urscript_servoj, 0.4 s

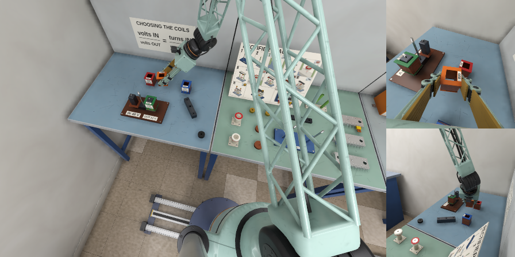R joints -27 56 99 75 44 36, 689 587 104, -18 66 -73, 96 26 0, 53. Torso joints 286. Camera 43 227 816, 46 13 -88, 26 -96 0
servoj([-0.4691, 0.9807, 1.7225, 1.3035, 0.7643, 0.6365])
rq_move(178)
set_torso([0.286])

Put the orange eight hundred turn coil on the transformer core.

servoj([-0.4783, 0.9999, 1.5915, 0.9915, 0.9378, 0.6996])
rq_move(195)
